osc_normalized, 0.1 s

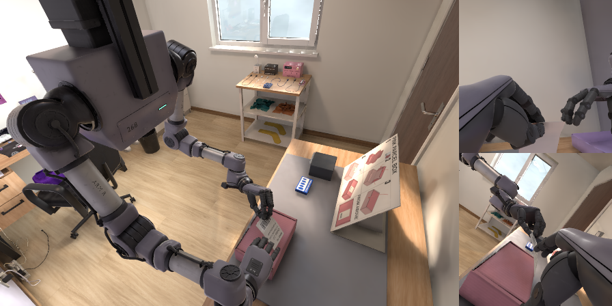R 455 -89 184, -6 42 -91, 1 91 42, 96, tips 15 -12 123, 26 105 124, 5 106 125, -16 107 122, -40 102 103. L 428 50 210, 58 -70 -42, -68 -13 -72, 0, tips 15 -38 123, 21 -49 124, 5 -52 125, -12 -43 56, -28 -40 51. Base. Camera 585 -371 865, -42 65 -63, 87 48 -8

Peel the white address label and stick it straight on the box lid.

[-0.009, 0.010, -0.013, 0.000, 0.000, 0.000, -1.00, 0.000, 0.000, 0.000, 0.000, 0.000, 0.000, 0.000, 0.000, 0.000, 0.000, 0.000, 0.000, 0.000, 0.000, 0.000, 0.002, 0.005, -0.041, 0.006, 0.003, 0.021, 0.99, 0.000, 0.000, 0.000, 0.000, 0.000, 0.000, 0.000, 0.000, 0.000, 0.000, 0.000, 0.000, 0.000, 0.000, 0.000, 0.000, 0.000, 0.000]
